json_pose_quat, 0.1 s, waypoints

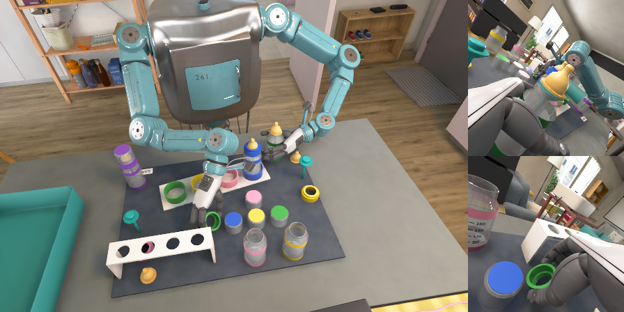R 636 -124 45, 24 -1 -97, 62 -77 16, 46, tips 15 15 125, 21 76 125, 4 76 125. L 406 101 69, -44 -89 -15, -90 44 0, 77, tips 16 0 124, 21 -92 125, 4 -93 125. Base. Camera 1061 -136 734, -68 14 -72, 25 97 -5
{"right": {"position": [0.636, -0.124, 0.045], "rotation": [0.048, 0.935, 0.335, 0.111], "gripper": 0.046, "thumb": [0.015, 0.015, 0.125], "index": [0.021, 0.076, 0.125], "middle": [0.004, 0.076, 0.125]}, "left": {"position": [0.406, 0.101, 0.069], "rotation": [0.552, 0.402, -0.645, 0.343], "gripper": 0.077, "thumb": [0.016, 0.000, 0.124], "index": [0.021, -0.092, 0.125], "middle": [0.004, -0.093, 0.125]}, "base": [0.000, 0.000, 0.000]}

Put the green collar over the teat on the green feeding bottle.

{"right": {"position": [0.632, -0.117, 0.046], "rotation": [0.064, 0.929, 0.362, 0.034], "gripper": 0.032, "thumb": [0.015, 0.025, 0.123], "index": [0.021, 0.068, 0.124], "middle": [0.004, 0.072, 0.125]}, "left": {"gripper": 0.078, "index": [0.021, -0.093, 0.125]}}
